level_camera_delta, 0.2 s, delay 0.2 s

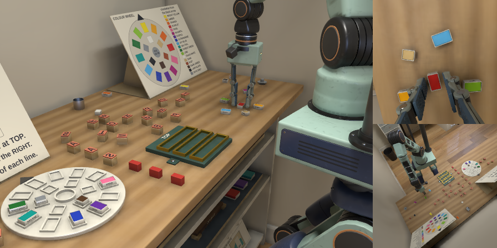R 176 408 1123, -1 100 0, -93 -1 38, 31. Base. Camera 435, 0 40 92, 100 0 0

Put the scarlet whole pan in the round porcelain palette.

R500499500500500500481 B500500500
